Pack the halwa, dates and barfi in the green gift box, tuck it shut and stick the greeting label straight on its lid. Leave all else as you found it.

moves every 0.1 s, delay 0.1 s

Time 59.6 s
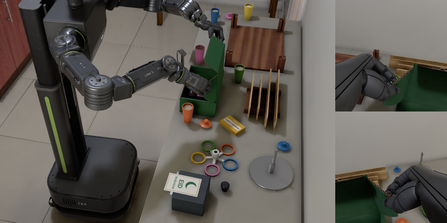C542 R543764577547571553574500433000t513531604i517544605m504541605r490541601l477540591e448724520 L558764645520571432404500473000t513468604i518456605m503458605r490458601l476460592e486759728

R497499506500503500500t499500500i500499500m500501500l500501500 Lt499500500i500501500m500499501l500499500
Rt499499500i500501500m500502500r500502500l500502500 L496499497500499500500t499501500i500499500m500498501r500498500l500498500
Rt499499500i500501500m500503501r500503500l500503500 L497499498t499502500m500497501r500497500l500497500
R499499502t500498499i500502499m500503500r500503500l500503500 Lt499502500i500499500m500496500r500496500l500497500
Rt500496500i500505500m500507500r500506501l500505500 Lt500504500i500495500m500493500r500493501l499495500
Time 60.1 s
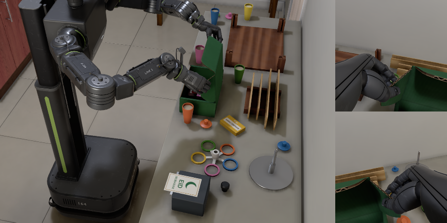C542 R542764579550570551572500430004t512529604i517546605m504544606r490544601l477543591e449725520 L557764644522570432405500469004t512471604i518454605m503455606r490456601l477457592e487760727

Rt500497500i500506500m500510499r500508501l500510500 Lt500503500i500494500m500491499r500492501l500491500
Rt500499501m500508500 Lm500494499l500491500
Rm500503500r500504500l500508500 Lm500498500l500492500
Rt500497500i500504500m500503500r500505500l500506500 Lt500502500i500497500m500498500r500497500l501494500
R497500502t500495500i500506501m500504500r500506500l500507500 L497500500t500505500i500495500m500496500r500495500l501493500
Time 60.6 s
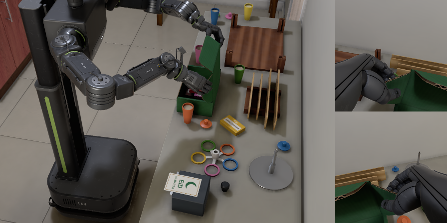C542 R542764579549571551572500430014t513526605i517552605m504553605r490553602l477554591e450724521 L557764643522570432405500469014t512474604i518448605m503447605r490447602l476446592e487760727

R495500504 L494500499
R492501507500501500500 L489501498500499500500i500497500l500497500
R490501510t500498500i500502500m500502500r500501500 L486501497t500503500i500497500m500498500r500498500l500498500
R489501512t500494500i500505500m500505500r499506500l500505500 L485501495500499500500t500506500i500494500m500495500r500494500l500495500
R489500514500501500500 L485500492500499500500m500495500r500494499
